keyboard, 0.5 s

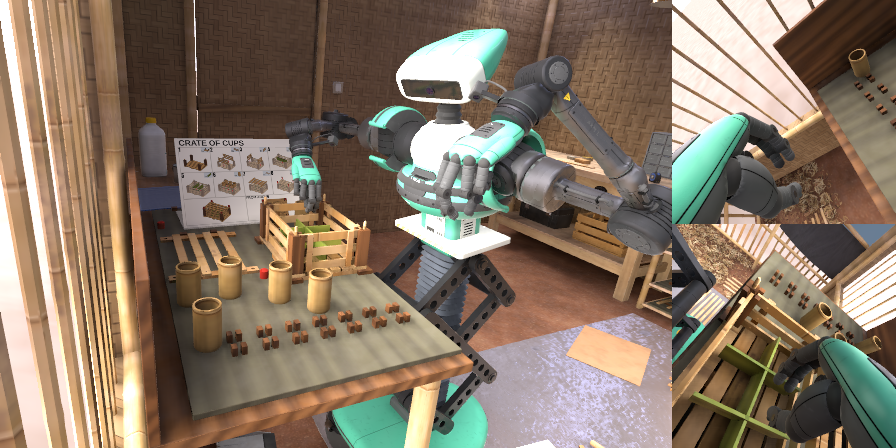R -50 353 1178, -4 100 4, 37 5 -93, 24, tips 15 28 124, 23 67 125, 5 66 125, -10 40 66, -21 39 60. L 202 176 633, 0 100 0, 88 0 48, 24, tips 15 -27 125, 23 -67 125, 6 -66 125, -10 -40 66, -21 -39 59. Base. Camera 512, 2 32 95, 100 -8 0

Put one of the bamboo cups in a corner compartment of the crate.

R> a65 r9 s119 k1 e11 l1 L> x1
